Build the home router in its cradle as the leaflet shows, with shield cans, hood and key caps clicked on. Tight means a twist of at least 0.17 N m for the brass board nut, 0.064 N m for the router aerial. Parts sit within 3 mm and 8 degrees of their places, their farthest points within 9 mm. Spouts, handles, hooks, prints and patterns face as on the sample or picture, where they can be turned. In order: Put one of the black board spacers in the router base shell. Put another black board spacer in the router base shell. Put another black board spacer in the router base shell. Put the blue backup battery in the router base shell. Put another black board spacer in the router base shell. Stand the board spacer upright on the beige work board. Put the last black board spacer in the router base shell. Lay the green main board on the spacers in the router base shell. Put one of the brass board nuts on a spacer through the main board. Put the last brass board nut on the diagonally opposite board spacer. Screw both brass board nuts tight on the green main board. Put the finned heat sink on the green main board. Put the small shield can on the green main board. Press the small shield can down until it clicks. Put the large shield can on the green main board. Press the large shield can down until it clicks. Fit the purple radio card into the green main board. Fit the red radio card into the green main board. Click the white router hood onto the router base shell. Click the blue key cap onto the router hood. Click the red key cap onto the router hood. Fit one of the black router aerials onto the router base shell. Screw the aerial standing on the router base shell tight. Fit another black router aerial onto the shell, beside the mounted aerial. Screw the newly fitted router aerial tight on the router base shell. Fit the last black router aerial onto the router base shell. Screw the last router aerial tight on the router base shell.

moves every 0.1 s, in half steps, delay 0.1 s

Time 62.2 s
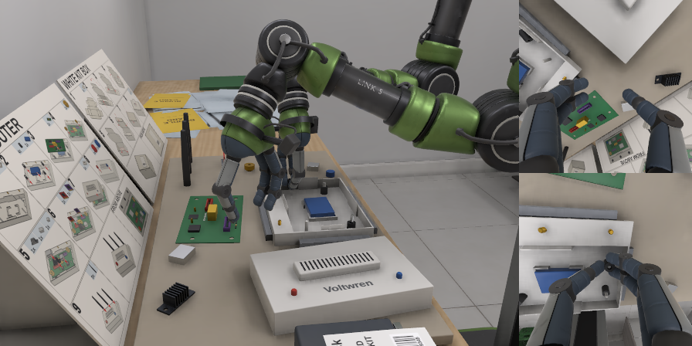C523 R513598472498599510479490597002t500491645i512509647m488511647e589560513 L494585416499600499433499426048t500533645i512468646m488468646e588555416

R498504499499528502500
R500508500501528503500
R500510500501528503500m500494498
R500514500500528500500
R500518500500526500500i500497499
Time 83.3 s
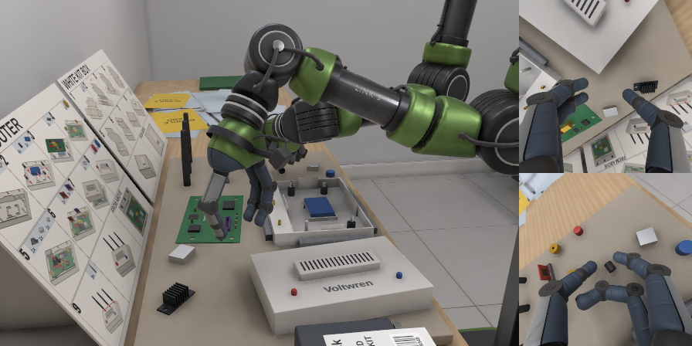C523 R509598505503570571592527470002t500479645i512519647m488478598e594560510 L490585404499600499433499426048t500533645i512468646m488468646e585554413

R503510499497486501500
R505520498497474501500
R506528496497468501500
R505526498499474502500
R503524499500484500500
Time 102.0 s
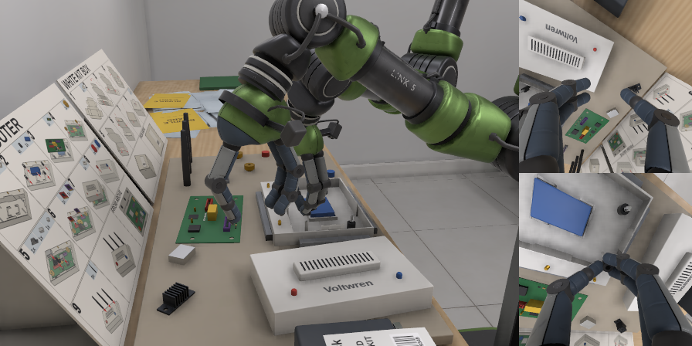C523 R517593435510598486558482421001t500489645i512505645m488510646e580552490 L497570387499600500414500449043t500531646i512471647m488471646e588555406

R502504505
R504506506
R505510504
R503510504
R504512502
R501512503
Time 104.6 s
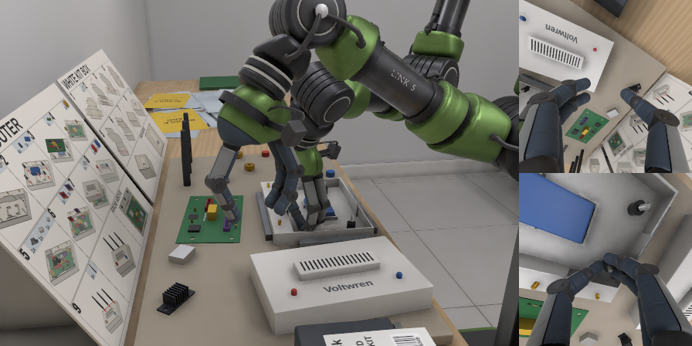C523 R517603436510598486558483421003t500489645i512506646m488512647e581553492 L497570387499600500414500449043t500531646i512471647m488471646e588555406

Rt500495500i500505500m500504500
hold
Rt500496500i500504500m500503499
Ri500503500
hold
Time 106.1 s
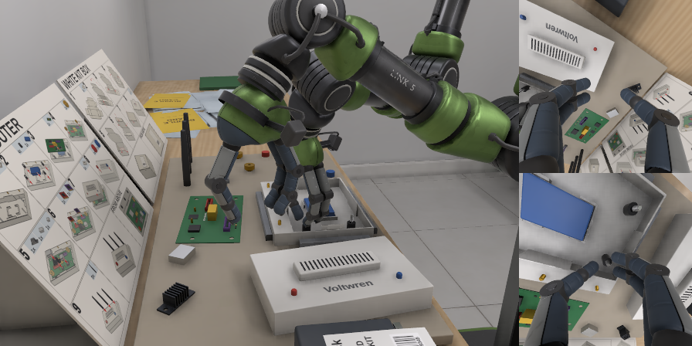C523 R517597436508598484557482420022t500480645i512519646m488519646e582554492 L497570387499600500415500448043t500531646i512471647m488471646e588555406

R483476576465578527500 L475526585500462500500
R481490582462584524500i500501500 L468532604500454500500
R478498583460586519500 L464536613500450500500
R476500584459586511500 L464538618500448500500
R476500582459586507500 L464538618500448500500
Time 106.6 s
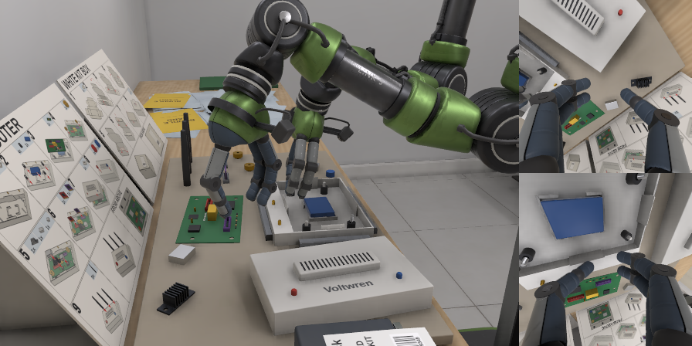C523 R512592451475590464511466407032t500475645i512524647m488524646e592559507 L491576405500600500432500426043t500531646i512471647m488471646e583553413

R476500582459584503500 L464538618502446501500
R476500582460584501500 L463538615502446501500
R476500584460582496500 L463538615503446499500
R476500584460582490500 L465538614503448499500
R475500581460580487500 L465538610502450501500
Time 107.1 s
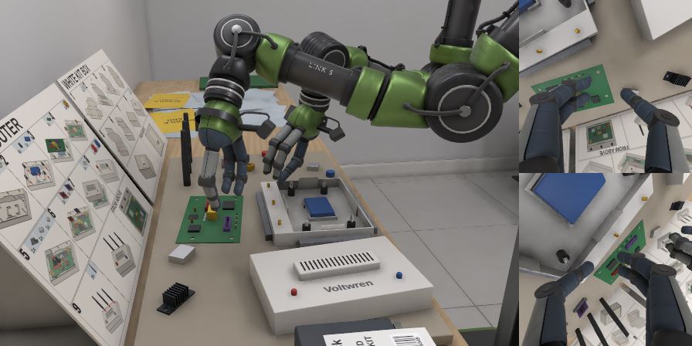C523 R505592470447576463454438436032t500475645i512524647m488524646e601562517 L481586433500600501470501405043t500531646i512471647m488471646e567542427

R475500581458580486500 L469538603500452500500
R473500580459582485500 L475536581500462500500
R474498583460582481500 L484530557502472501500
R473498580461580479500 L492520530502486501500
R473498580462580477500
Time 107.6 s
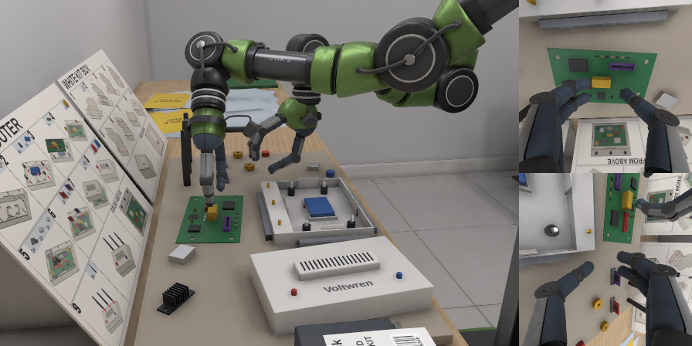C523 R499592489438574475424435495032t500475645i512524647m488524646e601562519 L475594451500600501499501400043t500531646i512471647m488471646e555529437

R471498579460582477500
R471496579462582473500
R471496579465582470500
R472496577468582465500
R472498577471584459500
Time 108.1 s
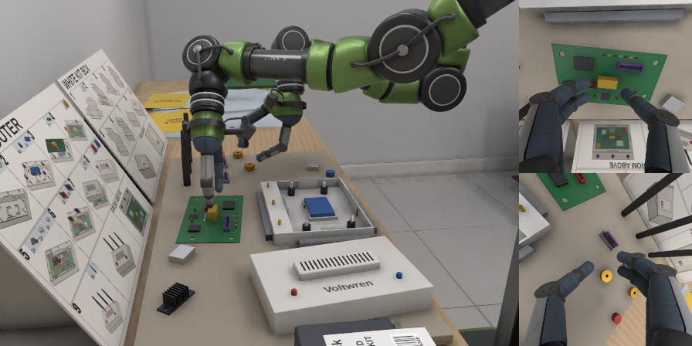C523 R492592506443582491430457557032t500475645i512524647m488524646e594561521 L475595452500600502500502400043t500531646i512471647m488471646e555528437

R471496575473584454500
R471498575478584449500
R472500573481584447500
R473506571486582445500
R473512565491576449500
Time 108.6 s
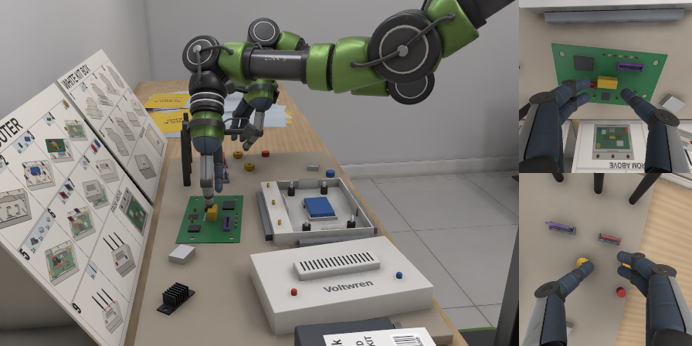C523 R486592523474597502471490595032t500475645i512524647m488524646e576556526 L475595452500600502500502400043t500531646i512471647m488471646e555528437

R480518550496560458500
R488524534498542472500
R496518518501524485500
R499510506
hold
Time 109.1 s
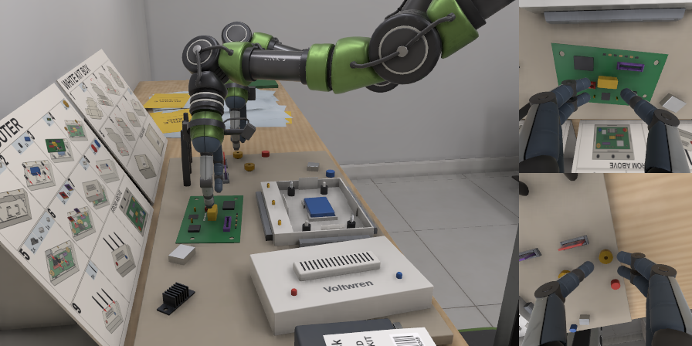C523 R482597532501600503506496600032t500475645i512524647m488524646e567552529 L475595452500600502500502400043t500531646i512471647m488471646e555528437

hold
hold
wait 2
R502498496 L504498495
hold
hold
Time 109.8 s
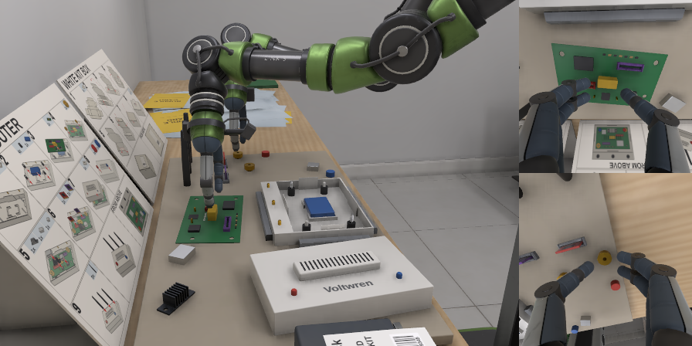C523 R482597532501600504506496600032t500475645i512524647m488524646e567552529 L475595452500600502500502400043t500531646i512471647m488471646e555528437

hold
hold
L503516499
L504530497500498500500
L504538497
L504532497
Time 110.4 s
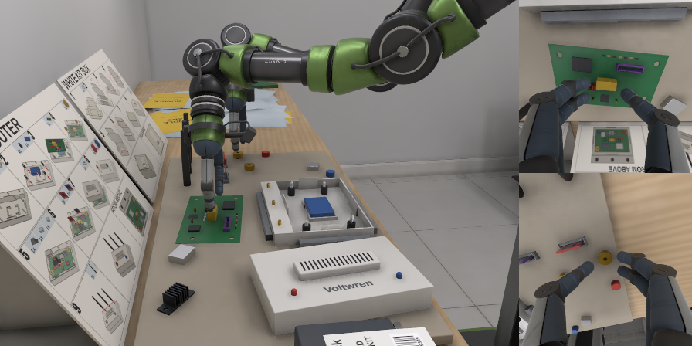C523 R482597532501600504506496600032t500475645i512524647m488524646e567552529 L475598452500600502501502400043t500531646i512471647m488471646e554527437

hold
L504508497
hold
hold
hold
Lt500494499i500505500m500504500
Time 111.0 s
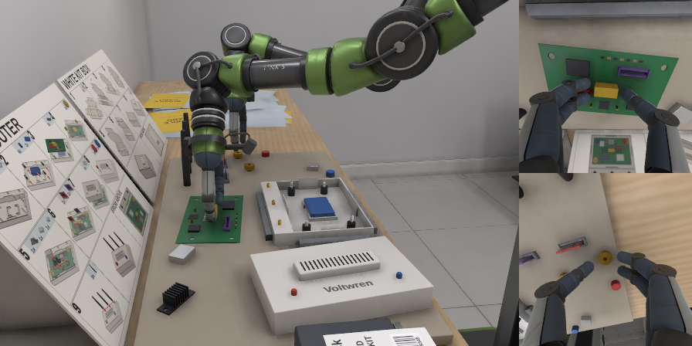C523 R482597532501600504506496600032t500475645i512524647m488524646e567552529 L475601452500600502501502400043t500531646i512471647m488471646e554527438

hold
Lt500494499i500505500m500504500
Lt500495500i500505500m500504500
Lt500501500i500505500m500504500
Li500501500m500501500
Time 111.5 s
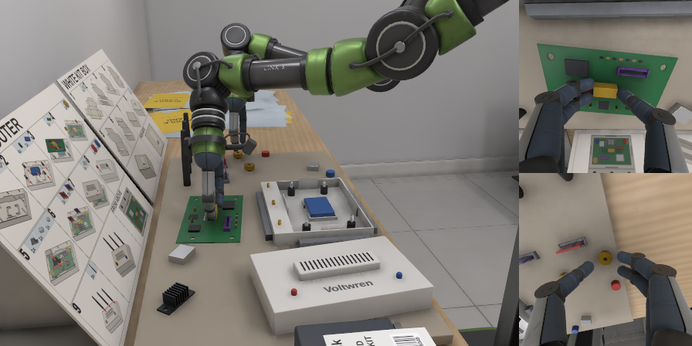C523 R482597532501600504506496600032t500475645i512524647m488524646e567552529 L475601452500600502501502400032t500525645i512477647m488475646e554527437

Lt500494498i500504499m500504499
Lt500486496i500508497m500508498
Lt500490497i500507498m500506498
Lt500489497i500507498m500509498
L503494499502500505500i500508498
L503486499504500515500t500488496i500509497m500511497
L505470498509498528500
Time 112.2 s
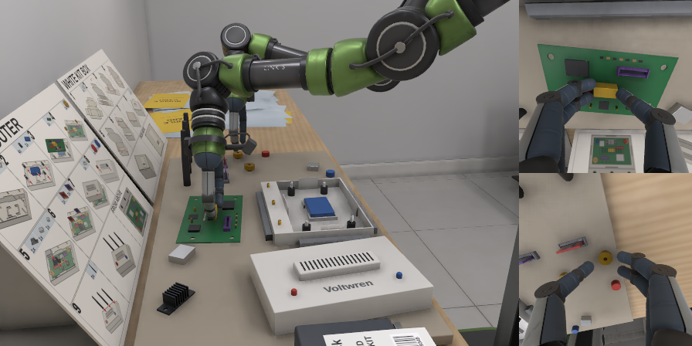C523 R482597532501600504506496600032t500475645i512524647m488524646e567552529 L475601452498600502501502400028t500523645i512478646m488477646e556530437

R504496497 L508444497511496541500t500488496i500511497
L515418496516490545500
L521396497518482546500t500487496i500512497m500511497
L526392497524470543500t500485495i500513496m500512496
L529404499530460539500t500484495i500514496
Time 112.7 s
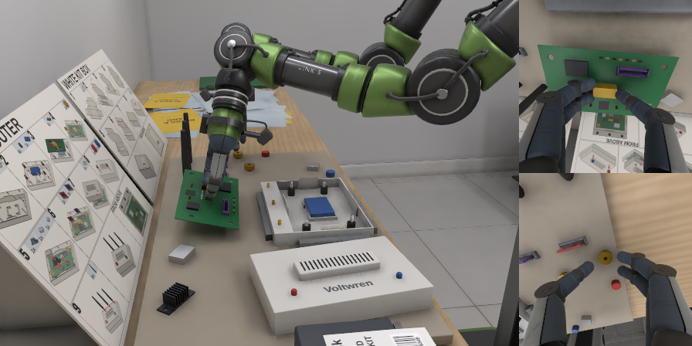C523 R483597532501600504506496600032t500475645i512524647m488524646e567552529 L476587452469594511506513401027t500522645i512478646m488477646e574546431

L534428499536452535500
L536450499541450531500
L538470498544450528500
L538484498549450523500
L540492499553450519500
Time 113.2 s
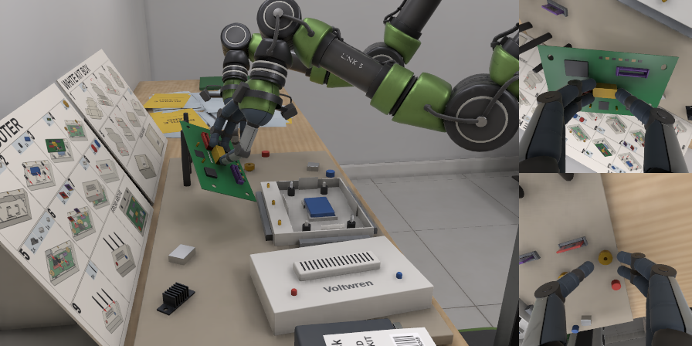C523 R482597532501600504506496600032t500475645i512524647m488524646e567552529 L483573452441579519532544416027t500522645i512478646m488477646e586554425

L540496499556450513500
L540498499556452507500
L540500499557452501500
L542500500558454494500
L542500500557454487500
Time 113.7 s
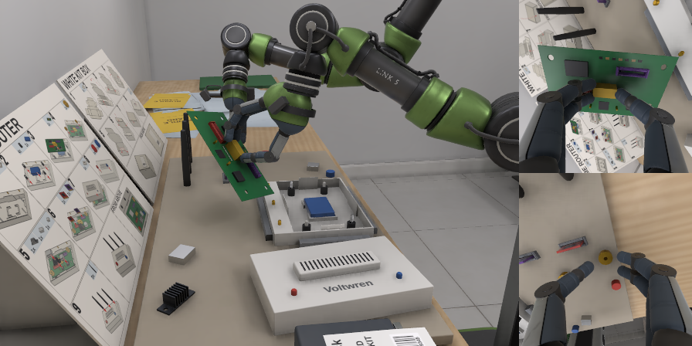C523 R482597532501600504506496600032t500475645i512524647m488524646e567552529 L490573453428566524550572452027t500522645i512478646m488477646e596558420

L544498501557454483500
L542498500556454480500
L541498502555452478500
L539498501551454471500t500486495i500507497m500515495
L539496501547454467500i500501499m500518494
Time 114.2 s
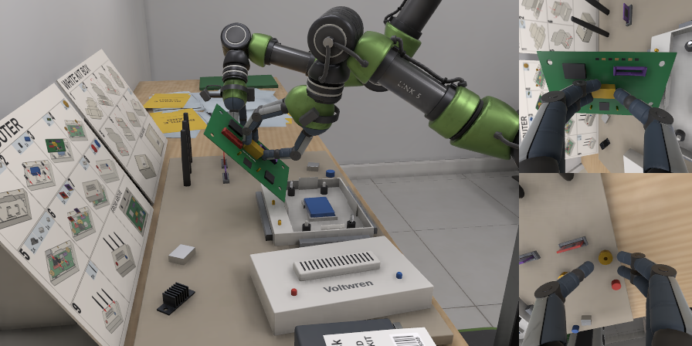C523 R482597532501600504506496600032t500475645i512524647m488524646e567552529 L499573453427564525568573511022t500520644i512487644m488475646e604560416

L539496501544454463500
L538498500540452462500
L537498502540450459500
L535496501534450456500
L535496501527448453500
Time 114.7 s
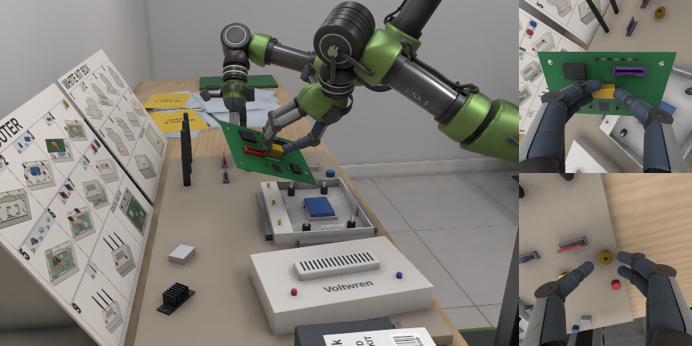C523 R482597532501600504506496600032t500475645i512524647m488524646e567552529 L508573454438575523572542556022t500520644i512486644m488475646e606560414

L534494503521448450500
L532496502516446448500
L532496502513446449500i500500501
L532498502508444451500
L532500502503442453500
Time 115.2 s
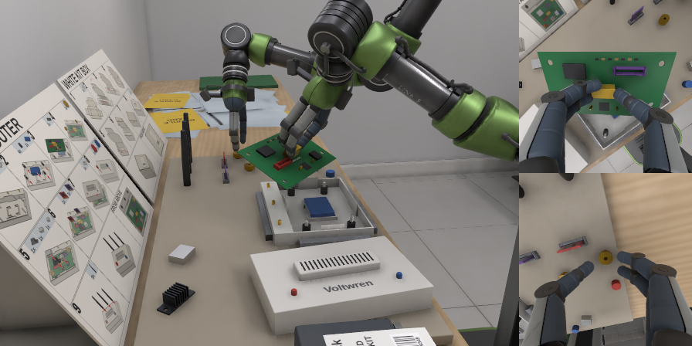C523 R482597532501600504506496600032t500475645i512524647m488524646e567552529 L515573454462591515552508585022t500520644i512486644m488475646e602560415

L532506502500440453500
L532516502495440455500
L531528504492440456500
L530544503490444464500
L528564502494450475500
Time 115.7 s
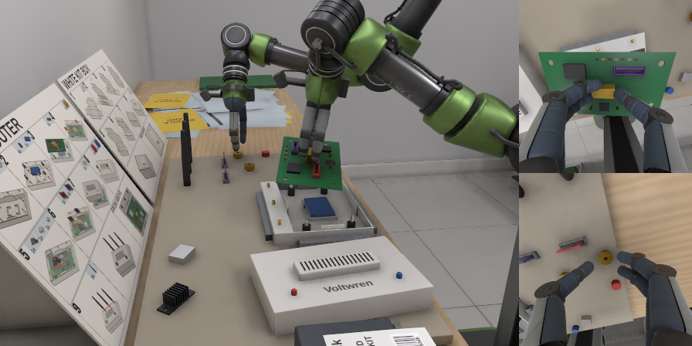C523 R482597532501600504506496600032t500475645i512524647m488524646e567552529 L522576455492600502511499599022t500520644i512486645m488475646e600559417

L522574500495464487500
L514568498498478495500
L507548499
L503526499
hold
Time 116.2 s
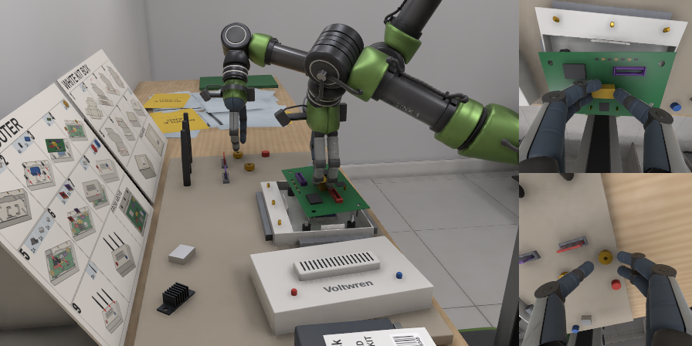C523 R483597532501600504506496600032t500475645i512524647m488524646e567552529 L525590455501600499489501599022t500520644i512486645m488475646e606560415

hold
L503498499
hold
R503500499 L502500501497502501500
R503502499 L500504504494508504500
R503506499 L498506508490512506500i500499500m500519493
R503506499497500501500 L498508508489516508500
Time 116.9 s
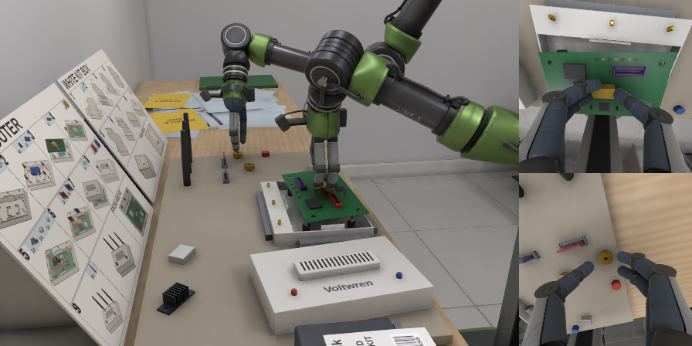C523 R483597532501600504506496600032t500475645i512524647m488524646e567552529 L525591456499600497492503600022t500520644i512486645m488475646e606560416

R503508499 L500508504
R503510499 L502508501
R503512499 L503508499
R503512499 L503508499
R503510499 L503508499
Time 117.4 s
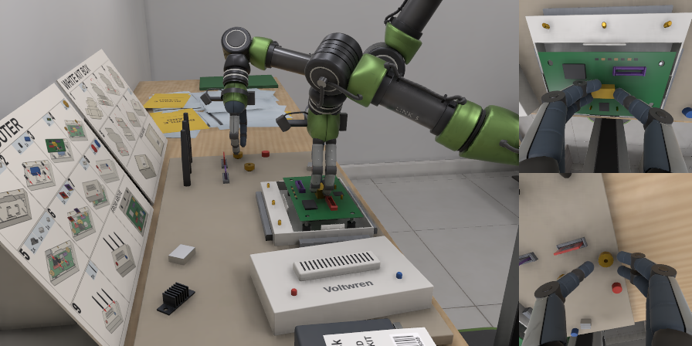C523 R483600532500600503506497600032t500475645i512524647m488524646e568552529 L525593456496600493498507600022t500520644i512486645m488475646e606560416

R501510498 L501508498
R501510498 L501506498
R501510498 L501506498
R503510499 L503508499
R503510499 L503508499
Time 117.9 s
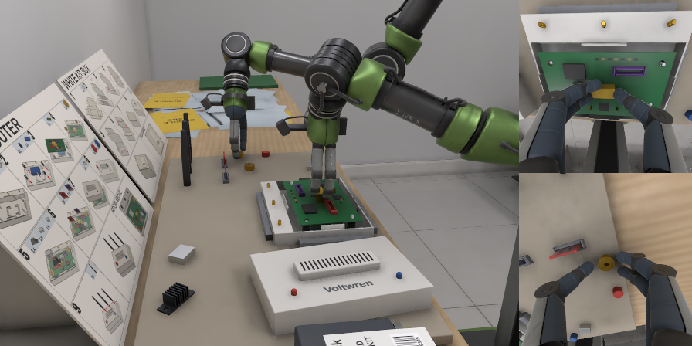C523 R482602532500600503506497600032t500475645i512524647m488524646e568552529 L525595456496600493498507600022t500520644i512486645m488475646e607560416

L503508499
L503506499
L503504499
hold
hold
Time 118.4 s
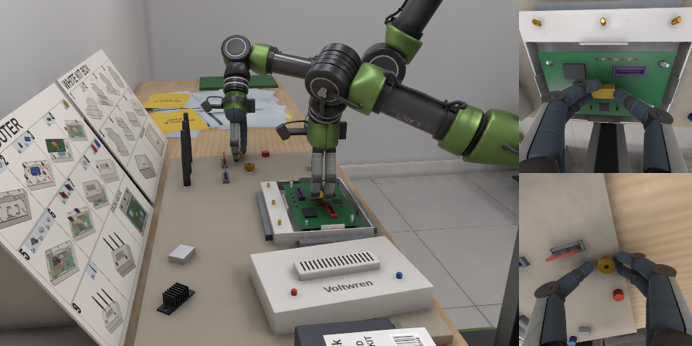C523 R483604532500600503506497600032t500475645i512524647m488524646e568552529 L525597456496600493498507600022t500520644i512486645m488475646e607561416

hold
Li500498501m500520492
L501502498
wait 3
Rt500504500i500494500m500495500 Lt500491497i500499501m500515496
Lt500498499i500499500m500504499
Rt500504500 Lt500501500m500499500
Rt500504500i500494500m500495500 Lt500502500i500497500m500498500
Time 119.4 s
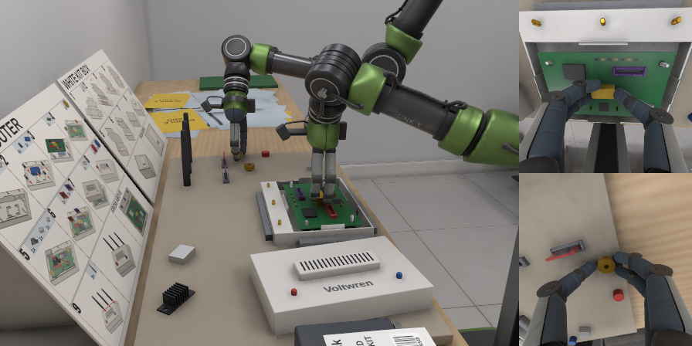C523 R483604532500600503506497600024t500478645i512519647m488520646e568552529 L525597456496600493498507600024t500521644i512485645m488474646e607561416

Rt500504500i500494500m500495500 L503502499t500503500i500496500m500497500
Rt500504500i500494500m500495500
Rt500504500i500494500m500495500 Li500497500
Rt500502499i500498499m500499499
Rt500506497i500495497m500496498 Li500498501m500499500
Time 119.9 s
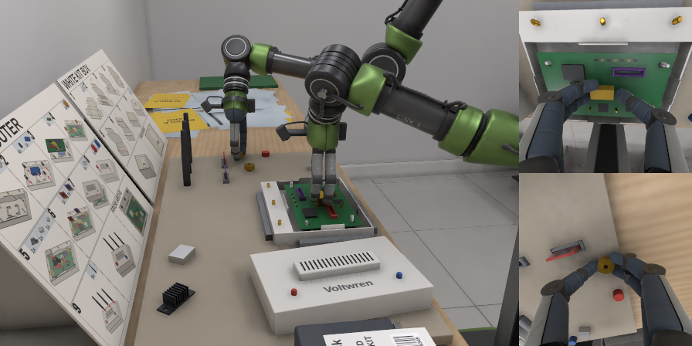C523 R483603532500600503506497600017t500481646i512514648m488516647e568552529 L525597456496600493498507600030t500523644i512482645m488471646e607561416

Rt500510496i500493496m500493497
R504496497t500510496i500492497 L501496498m500498500
R509484486 L500480491500496500500
R517472468502502501500m500493498 L495464478500490500500
R533466436 L484454446504476502500t500501500i500499500m500501500
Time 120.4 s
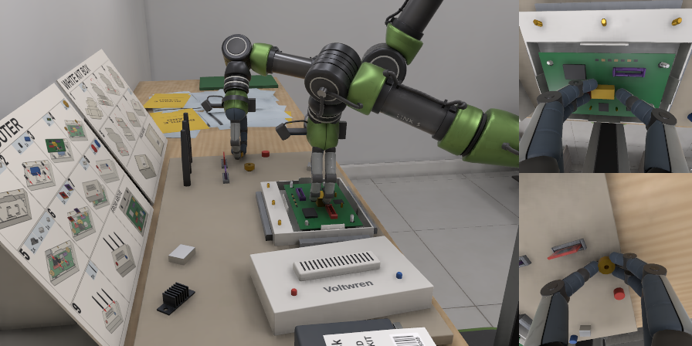C523 R483602530500600503506497600014t500483644i512514646m488516646e569553529 L524595455496600493496507600031t500523644i512480645m488470646e607561416

R548470408502504501500 L475454413506462501500t500502501i500495501m500503501
R560474384503506499500 L466460386507448499500t500503501i500494501m500504501
R564478375 L463464374507442499500t500503501
R566480372501506498500 L463470374507442499500m500501500
R566482372500506500500 L465476383505446498500i500498500
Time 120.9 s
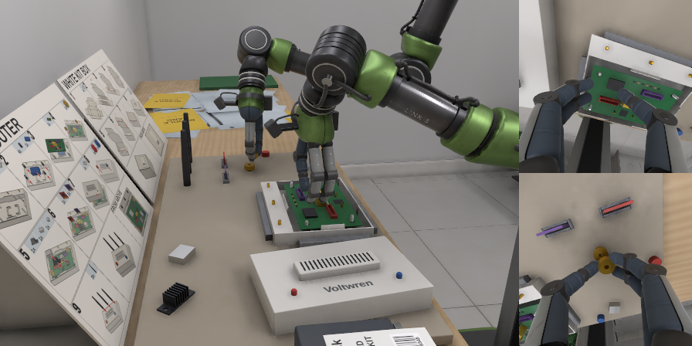C523 R495596507500600505510495599014t500483644i512514647m488516646e581558521 L517586433499600497461502592035t500527645i512475646m488474646e606560412

R568482371500506500500 L472486405504456497500
R567482374500506500500 L480496431503468499500t500501500
R562484383500506500500 L489500462
R554490397
R542498421500504500500
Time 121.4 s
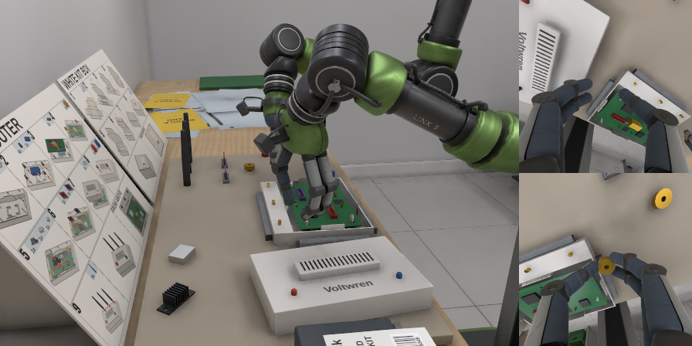C523 R509593481500600506514494599014t500483644i512514647m488516646e592560516 L513585419500600500442500581037t500528645i512473646m488473646e604560410

R530504446 L502500501
R516504470
hold
hold
L502498501
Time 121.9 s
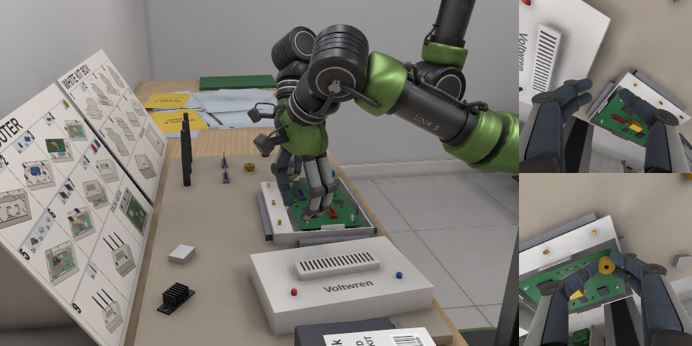C523 R513594473501600506515494599014t500483644i512514647m488516646e593561515 L513585419500600500442500581037t500528645i512473646m488473646e604560410

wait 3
L502498501
R501498503 L501498503
hold
hold
L502498501
hold
hold
R503500499t500508498i500491497m500492497
R503502499
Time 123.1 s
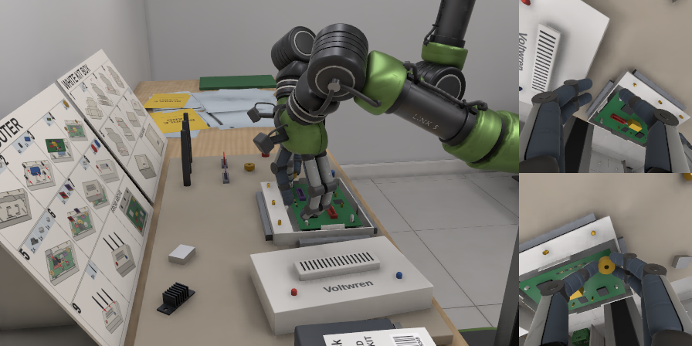C523 R512594474501600506515494599014t500483644i512514646m488516646e593560515 L513585419500600500442500581037t500528645i512473646m488473646e604560410

R504506497
R503508499
R503510499
R502512501
R502512501
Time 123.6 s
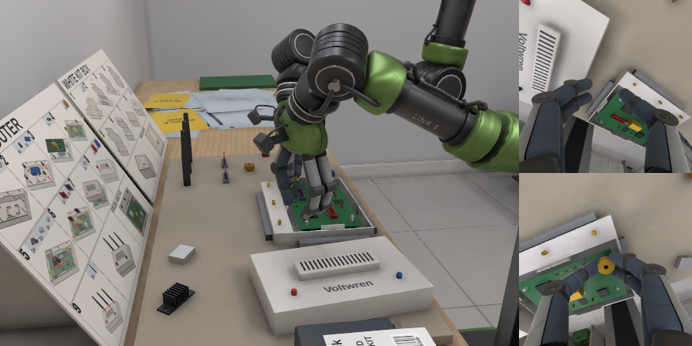C523 R513595473501600506515494599014t500482645i512513646m488515646e594561515 L513585419500600500442500581037t500528645i512473646m488473646e604560410

R502512501
R502510501
hold
hold
R502498501
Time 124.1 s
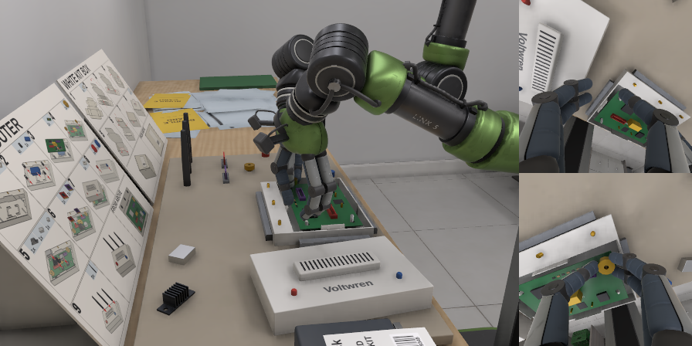C523 R513597474501600506515494599014t500483645i512513646m488515646e594561515 L513585419500600500442500581037t500528645i512473646m488473646e604560410

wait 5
R500500500t500507498i500494498m500495498
Rt500502499i500498499m500498499
Rt500499500i500501500m500501500
Rt500498500i500502500m500502500
Rt500497500i500503500m500503500
hold
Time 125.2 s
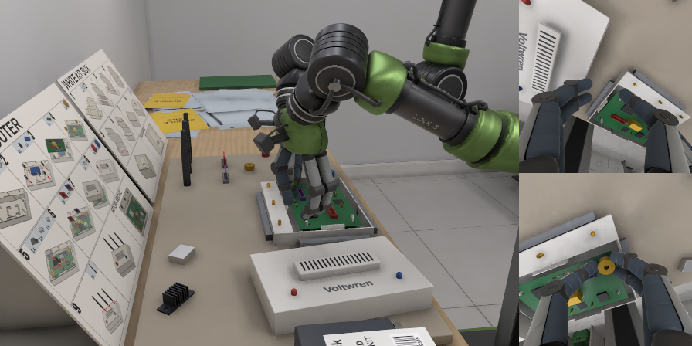C523 R513597474501600506515494599019t500480645i512516647m488518646e594561515 L513585419500600500442500581037t500528645i512473646m488473646e604560410

hold
Rt500501500
R503496499t500501500i500503500
R502482501t500500501m500501500
R497468510t500499500
R481464535t500499500
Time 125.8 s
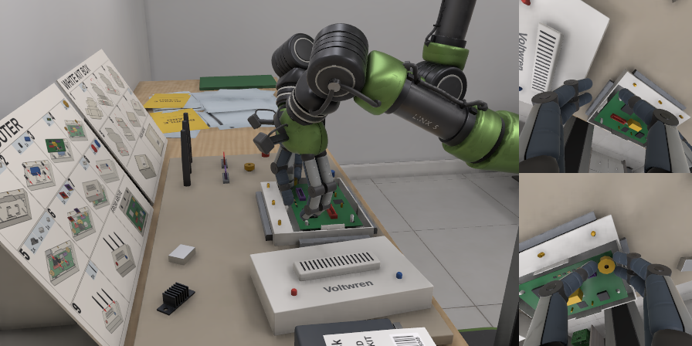C523 R512595474501600506515494599023t500479645i512520647m488520646e594561515 L513585419500600500442500581037t500528645i512473646m488473646e604560410

R464470565
R447482592
R438492606498498499500
R435498613
R435498613497498501500
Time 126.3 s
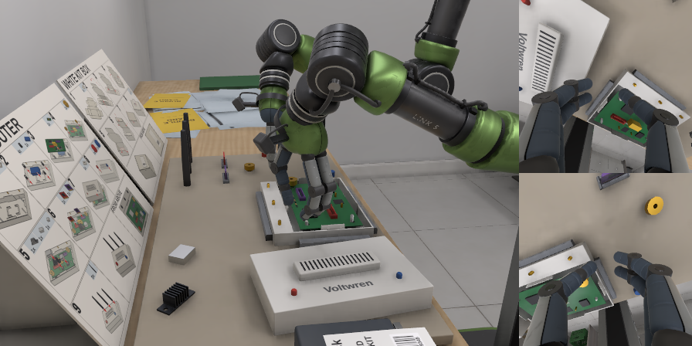C523 R503591489501600505515495599024t500479645i512520647m488520646e588560517 L513585419500600500442500581037t500528645i512473646m488473646e604560410

R439502608
R446508598
R462522570
R478530541
R492526516
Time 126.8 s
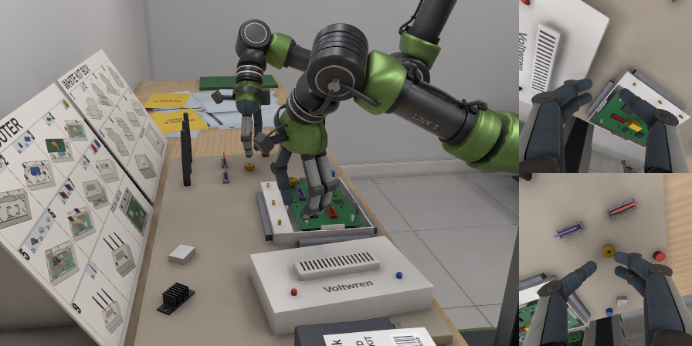C523 R491595510501600504514496599024t500479645i512520647m488520646e577556522 L513585419500600499442500581037t500528645i512473646m488473646e604560410

hold
hold
R503500499
hold
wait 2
R502508501t500495500i500504500m500505500
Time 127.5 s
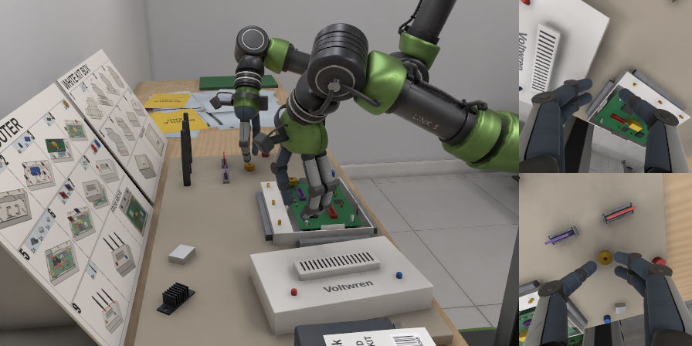C523 R490597511501600504514496599024t500479645i512520647m488520646e577556522 L513585419500600499442500581037t500528645i512473646m488473646e604560410

R502516501498502499500
R503526499i500504500
R503526499t500499500
R503526499499500502500
R502522501
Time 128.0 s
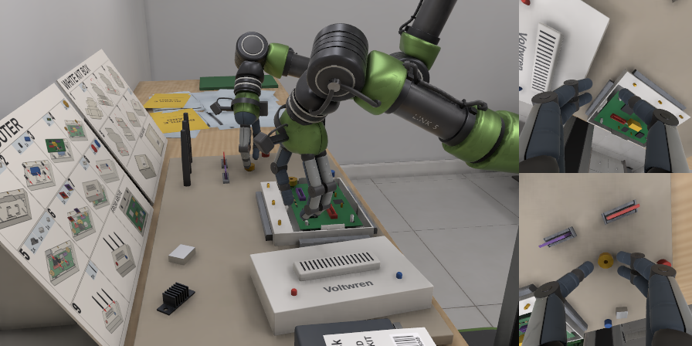C523 R490601511501600503515496599033t500474645i512524647m488525646e578557522 L513585419500600499442500581037t500528645i512473646m488473646e604560410

hold
R500506500
hold
R503500499
hold
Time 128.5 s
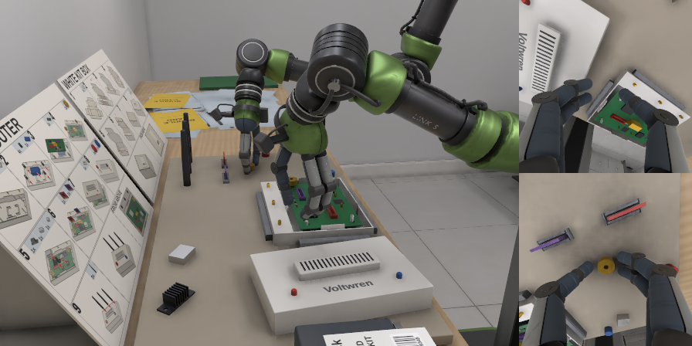C523 R490604511500600503515497599033t500474645i512525647m488525646e579557522 L513585419500600499442500581037t500528645i512473646m488473646e604560410

Rt500504500i500495500m500496500
hold
Rt500505500i500494500m500496500
Rt500504500i500494500m500496500
Rt500504500i500494500m500496500
Rt500504500i500494500m500496500
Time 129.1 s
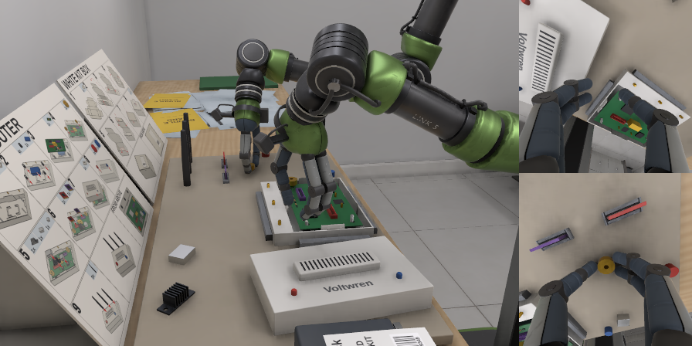C523 R490604511500600503515497599020t500481645i512517647m488519646e579557522 L513585419500600499442500581037t500528645i512473646m488473646e604560410

Rt500505500i500494500m500496500
Rt500499500i500499499m500496500
Rt500502499i500497499m500499500
Rt500506498i500494498m500497499
Rt500511496i500492497m500494498
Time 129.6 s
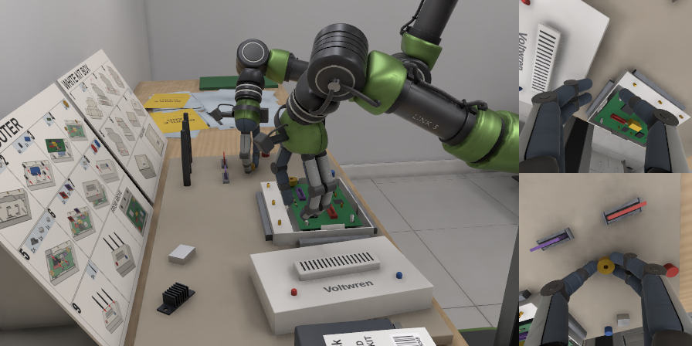C523 R490604511500600503515497599017t500482645i512514647m488517647e579557522 L513585419500600499442500581037t500528645i512473646m488473646e604560410

Rt500512496i500491497m500493497
R503494499i500491497m500492497
R504476497i500490496
R507456490
R521436466t500506498i500493497m500495498
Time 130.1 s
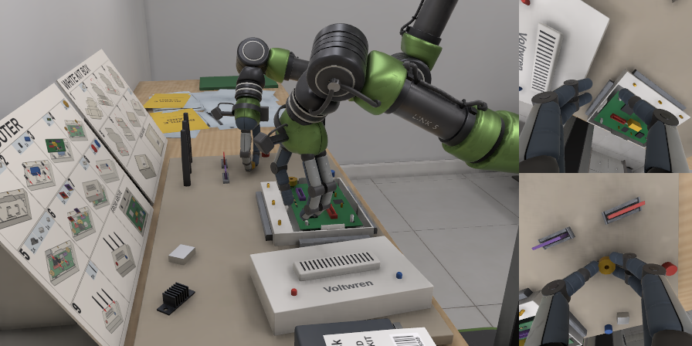C523 R491601511500600503515497599014t500483645i512514647m488516646e579557522 L513585419500600499442500581037t500528645i512473646m488473646e604560410

R540430435
R559444404t500507498i500493498
R572466386501500498500
R579486376t500508497m500494498
R581494372t500509497i500491497m500493498
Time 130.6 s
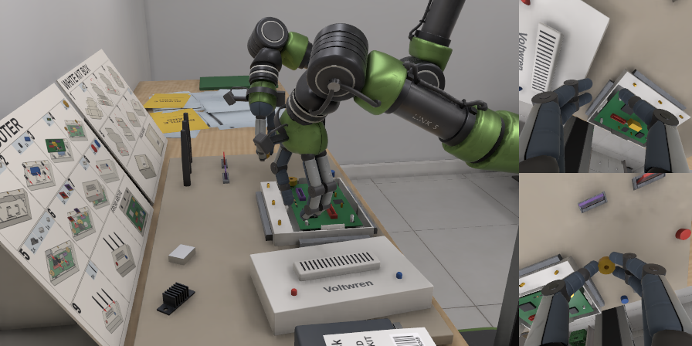C523 R502591491501600504515496599015t500483645i512514647m488516646e587559517 L513585419500600499442500581037t500528645i512473646m488473646e604560410

R579498372500500500500t500510496
R579500372500500500500t500509497i500492497m500494498
R579500372t500507497i500493497
R581498372500500500500t500508497i500492497
R580498374t500509497i500491497m500493498
